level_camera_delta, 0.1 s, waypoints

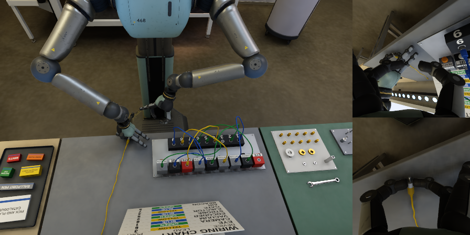R -200 1043 557, 5 100 -2, 98 -6 -21, 6, tips 0 -15 127, 23 96 135, 0 9 129, -23 96 135. L -51 939 618, -35 86 -36, 77 4 -64, 24, tips 0 22 129, 23 -103 129, 0 -20 131, -23 -102 130. Base. Camera 1049, 4 83 56, 100 -5 0

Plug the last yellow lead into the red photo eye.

R500468501500500500494t500516491i500494504m500475482r500494505 L499500500500500500501t500500500i500500500m500500501r500499499 B500500500
